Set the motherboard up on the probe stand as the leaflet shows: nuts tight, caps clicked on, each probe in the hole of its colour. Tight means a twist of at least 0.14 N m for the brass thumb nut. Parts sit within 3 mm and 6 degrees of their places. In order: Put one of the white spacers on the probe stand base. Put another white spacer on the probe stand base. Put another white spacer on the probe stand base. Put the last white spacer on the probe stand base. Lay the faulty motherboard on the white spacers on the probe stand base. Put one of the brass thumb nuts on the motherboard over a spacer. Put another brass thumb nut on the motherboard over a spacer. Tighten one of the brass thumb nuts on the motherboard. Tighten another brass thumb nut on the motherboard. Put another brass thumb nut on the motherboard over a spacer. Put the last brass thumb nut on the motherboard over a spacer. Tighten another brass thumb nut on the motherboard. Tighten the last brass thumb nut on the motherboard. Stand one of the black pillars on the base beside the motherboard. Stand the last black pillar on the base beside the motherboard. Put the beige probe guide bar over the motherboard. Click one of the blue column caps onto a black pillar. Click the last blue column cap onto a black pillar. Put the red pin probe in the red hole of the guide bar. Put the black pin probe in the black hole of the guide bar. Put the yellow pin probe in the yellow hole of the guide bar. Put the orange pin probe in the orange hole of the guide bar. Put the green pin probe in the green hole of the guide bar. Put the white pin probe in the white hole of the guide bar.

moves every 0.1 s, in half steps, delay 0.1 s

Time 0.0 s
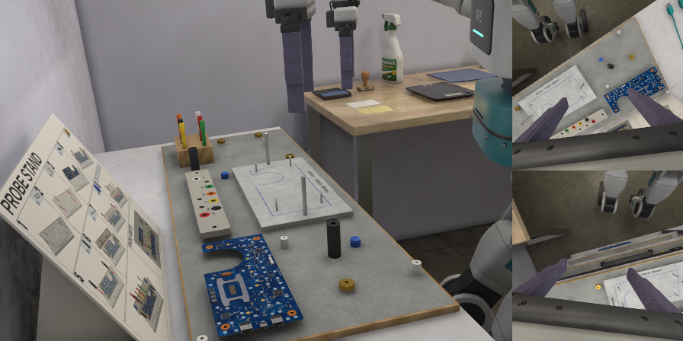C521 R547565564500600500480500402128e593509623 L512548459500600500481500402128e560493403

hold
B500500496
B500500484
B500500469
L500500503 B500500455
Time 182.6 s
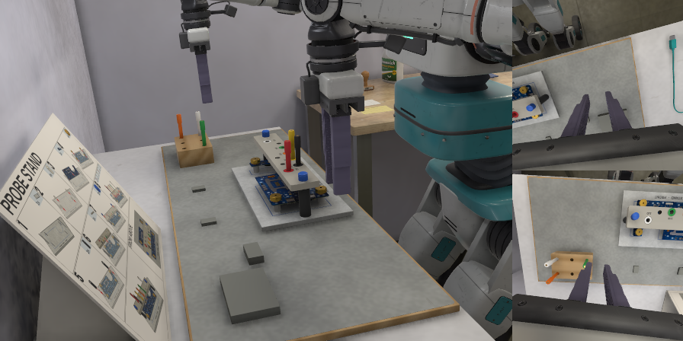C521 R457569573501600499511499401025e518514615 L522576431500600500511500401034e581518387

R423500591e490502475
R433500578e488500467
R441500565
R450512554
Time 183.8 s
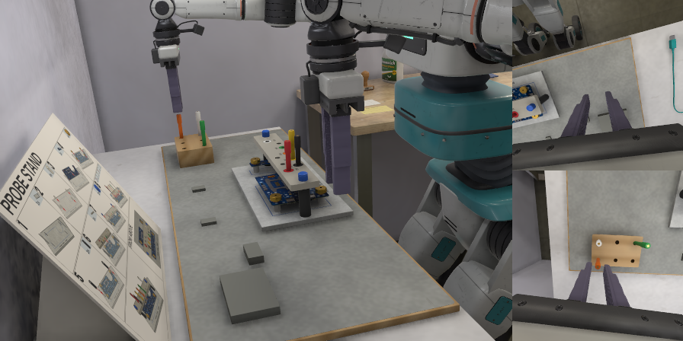C521 R437580597500600500511500401025e512521602 L521576431500600500511500401034e581518387

hold
R500516500
R501534502
R500540503
R498532501
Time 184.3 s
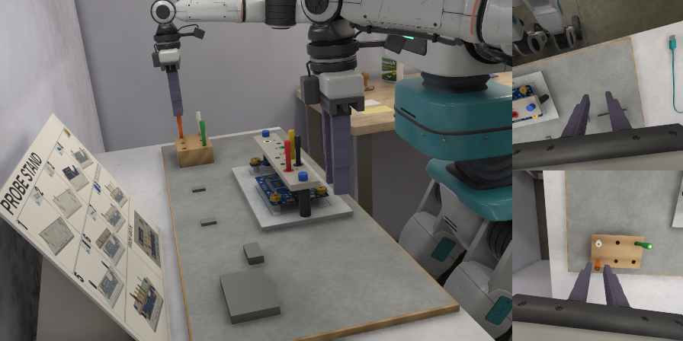C521 R437585597500600500511500401025e512524603 L521576431500600500511500401034e581518387

R500518500
hold
R500500500
hold
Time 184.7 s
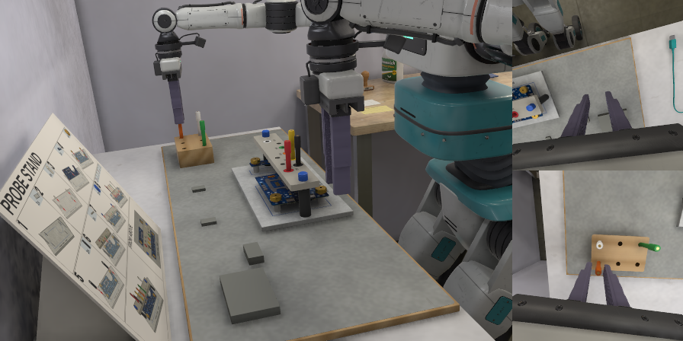C521 R437588598500600500511500401025e512525604 L521576431500600500511500401034e581518387

R500500500500500500475
R500500500
hold
hold
hold
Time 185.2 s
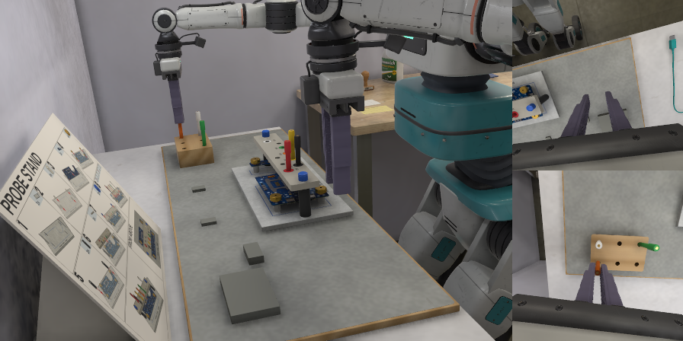C521 R437588597500600500511500401012e512525604 L522576431500600500511500401034e581518387

hold
R500478503
R500454503
R500436503
R502432496
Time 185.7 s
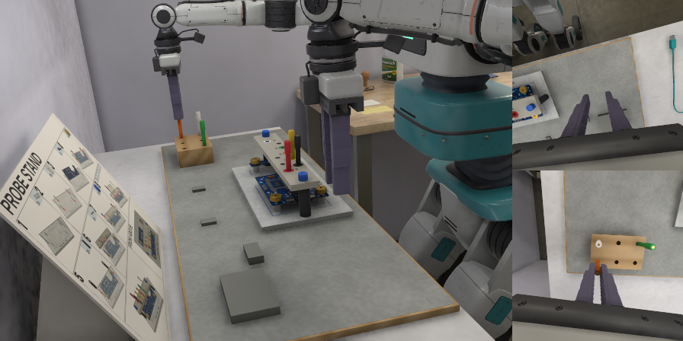C521 R437582597500600500511500401012e512521602 L521576431500600500511500401034e581518387

R510436466
R519444434e507466502
R525450415
R530454409
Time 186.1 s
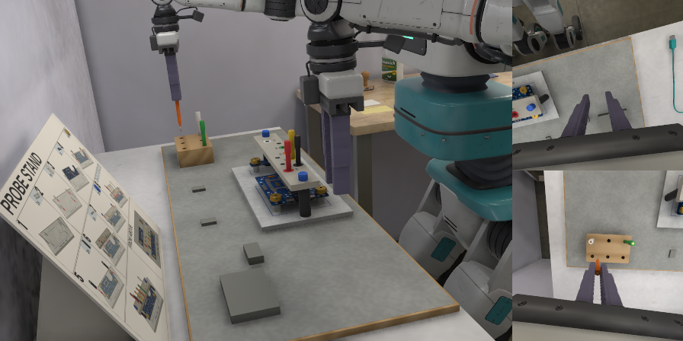C521 R440569588500600501511501401011e513514601 L522576431500600500511500401034e581518387

R536460407
R543466409
R555472413e508480507
R564480419
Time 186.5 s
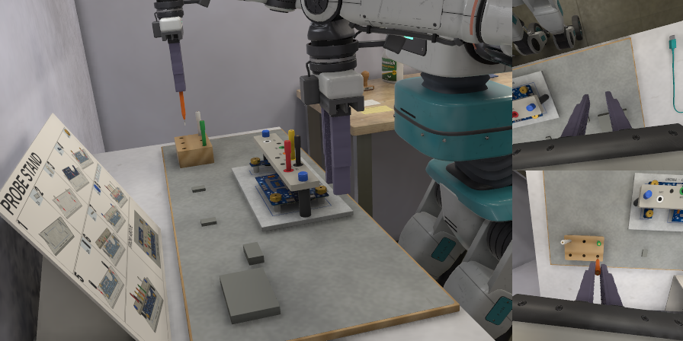C521 R448560568499600501511501401011e514510601 L521576431500600500511500401034e581518387

R575486426
R581494428
R584496432
R585498433
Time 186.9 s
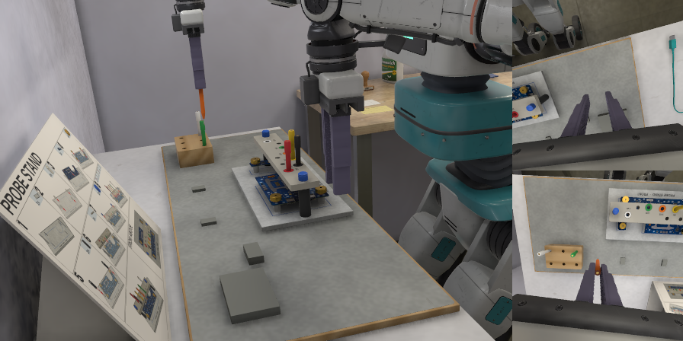C521 R464558551499600501511501401011e515508604 L521576431500600500511500401034e581518387

R585496433e502490496
R585498433e501486487
R584498432e499488481
R584498432e497488472
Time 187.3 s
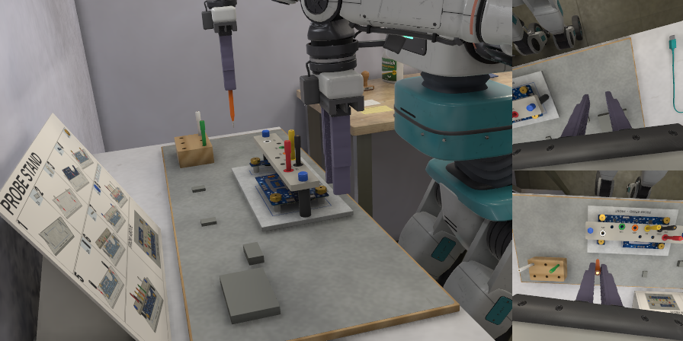C521 R483557537499600501511501401011e515506602 L522576431500600500511500401034e581518387

R584496432e497486465
R582500436e495488459
R570516444e494496465
R556532454
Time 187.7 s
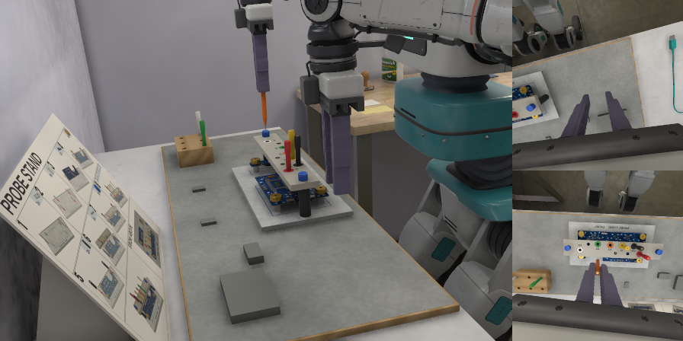C521 R501557522499600501511501401011e514503594 L521575431500600500511500401034e581518387

R533542474
R513542491
R503526498
R500508500
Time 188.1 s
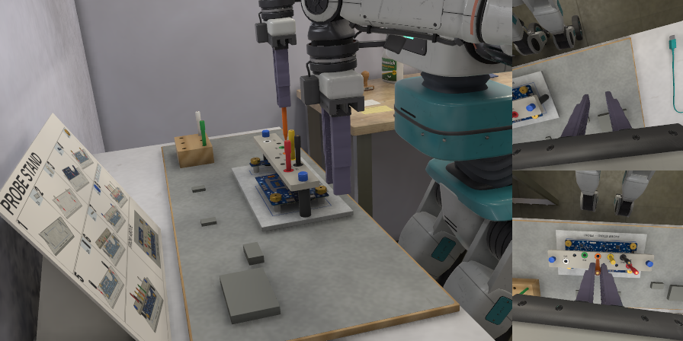C521 R507566517500600500511500401011e513506592 L521576431500600500511500401034e581518387

hold
hold
R500512500
R501526502
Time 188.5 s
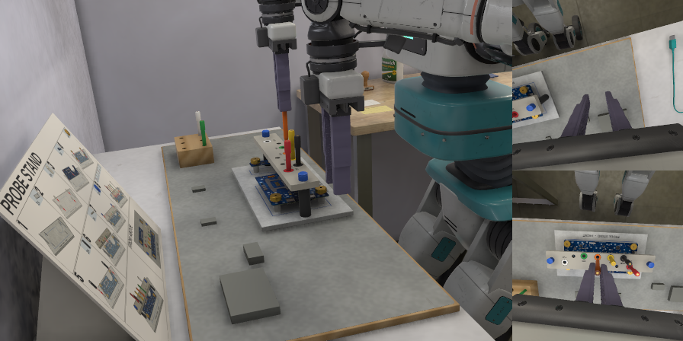C521 R507567517500600500511500401011e513507592 L522576431500600500511500401034e581518387

R501536502
R498540501
R500542500
R500538500
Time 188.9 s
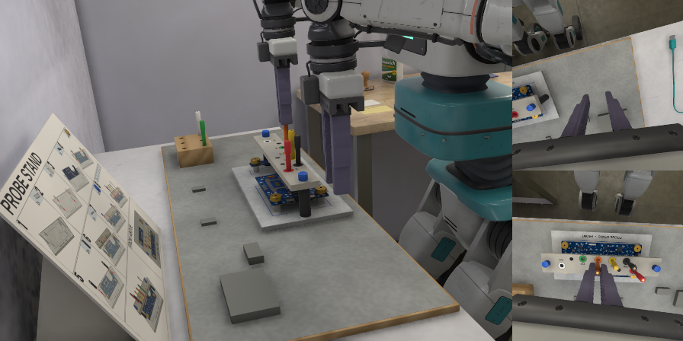C521 R507575517500600500511500401011e512511593 L521576431500600500511500401034e581518387

R500530500
R500520500
R500510500
hold
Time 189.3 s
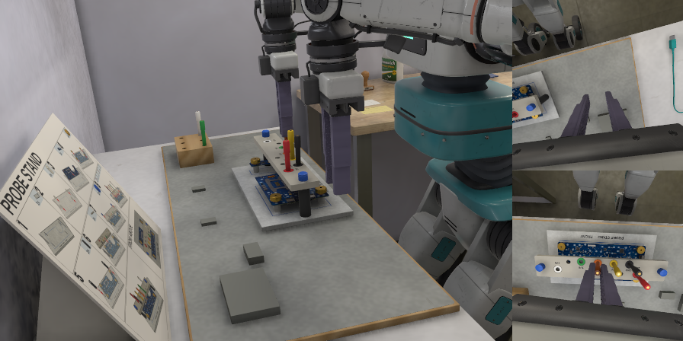C521 R507580517500600500511500401011e511514593 L521576431500600500511500401034e581518387

hold
hold
R500502500500500500514
hold
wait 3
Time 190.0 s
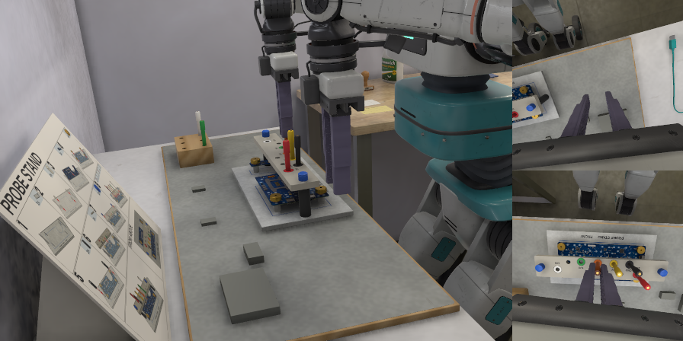C521 R507580517500600500511500401017e511514593 L522576431500600500511500401034e581518387

R500500500
R500494500e502490503
R500472500
R495450504
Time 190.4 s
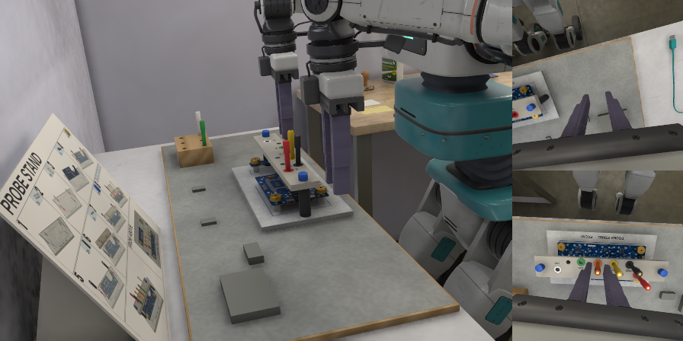C521 R507579517500600500511500401025e511512593 L521576431500600500511500401034e581518387

R478442524
R456446549
R437468570
R424490583
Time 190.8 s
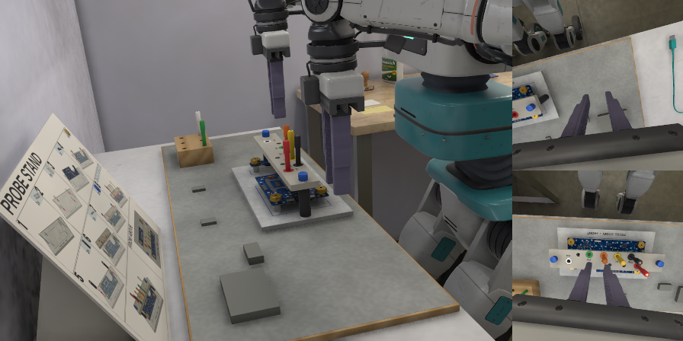C521 R500567525500600499511499401025e514509600 L521576431500600500511500401034e581518387

R419500589e515510558
R420502590e516508553
R419500589e515510544
R419500589e512508533
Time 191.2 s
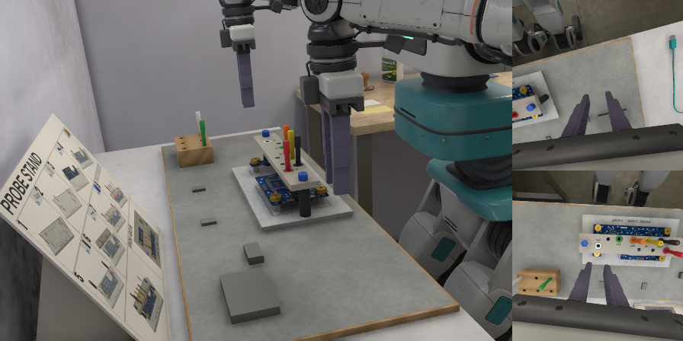C521 R483567544501600499511499401025e517512612 L521575431500600500511500401034e581518387

R419500589
R419502589
R420506588
R427514580
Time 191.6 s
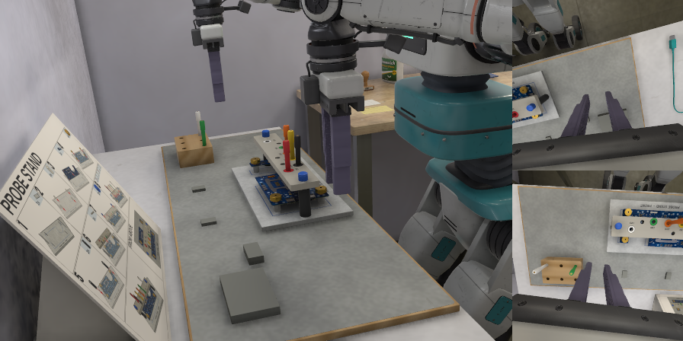C521 R465567564501600499511499401025e518514616 L522576431500600500511500401034e581518387

R445534557
R468554534
R485556513e498518504
R495544504
